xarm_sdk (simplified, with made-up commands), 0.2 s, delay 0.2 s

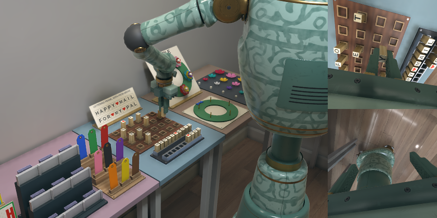R 379 -161 85, 0 0 -100, 0 -100 0, 110. L 270 458 94, 1 1 -100, -58 -81 -1, 15. Base. Camera -1210 314 924, 87 8 -49, 10 -99 1
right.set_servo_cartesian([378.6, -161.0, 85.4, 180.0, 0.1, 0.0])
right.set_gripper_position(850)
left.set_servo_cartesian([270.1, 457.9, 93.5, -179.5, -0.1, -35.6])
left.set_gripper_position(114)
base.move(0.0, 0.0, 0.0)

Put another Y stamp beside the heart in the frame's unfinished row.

right.set_servo_cartesian([378.7, -161.1, 85.4, 180.0, 0.0, 0.0])
left.set_servo_cartesian([202.9, 408.4, 99.3, -179.8, 0.0, -35.6])
left.set_gripper_position(0)
